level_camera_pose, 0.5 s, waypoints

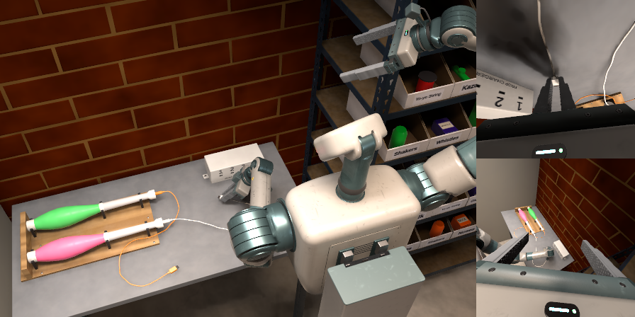R 272 731 1034, -73 56 38, 35 -16 92, 128. L -89 1562 1265, -56 81 14, -25 0 -97, 16. Base. Camera 1600, -2 73 69, 100 2 0
R568683509427556538535484592128 L478890566444581514475500403016 B500500500

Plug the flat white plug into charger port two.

R568683508427556538535484592128 L483872569453581535440501420000
